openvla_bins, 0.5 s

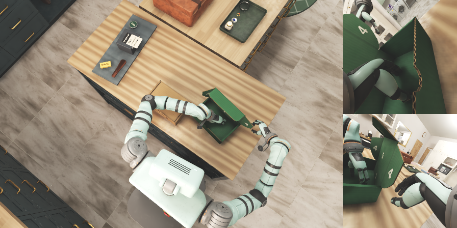R 447 76 1342, -35 4 94, -5 -100 3, 15, tips 13 25 105, 18 53 105, 4 53 105. L 268 50 1461, 8 22 97, -99 -11 11, 55, tips 12 -5 105, 18 -73 105, 3 -73 105. Base. Camera 1444, -4 -28 -96

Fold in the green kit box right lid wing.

115 116 132 128 128 128 47 128 128 128 128 128 128 128 128 128 128 129 132 128 128 128 174 129 128 128 128 128 128 128 128 128 128 128 128
